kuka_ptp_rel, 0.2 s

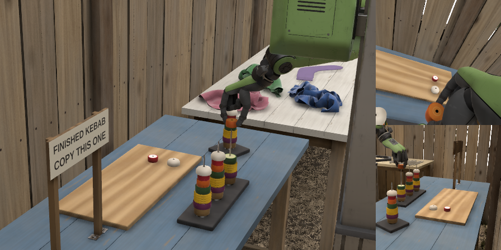R joints -48 44 138 -53 67, 268 -257 209, 7 19 -98, 94 -35 0, 17, tips 15 25 124, 15 69 125, 6 44 63, -10 42 56. Torso joints 925. Base. Camera -91 1356 802, 27 -90 -35, -95 -30 3

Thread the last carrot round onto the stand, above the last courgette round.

PTP_REL {A1 0.18, A2 -1.19, A3 -0.61, A4 0.48, A5 -1.21}
GRIP(1.7)
